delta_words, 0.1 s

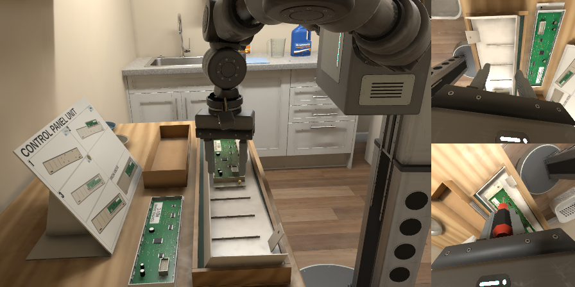R 37 273 1129, 1 100 0, 92 -1 -40, 28. L 13 316 626, 1 100 -1, -98 1 22, 55. Base. Camera 516, -1 38 92, 100 3 0

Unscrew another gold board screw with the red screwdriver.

R down 2 away 16 cw 25 close 28 L right 0 B500500500
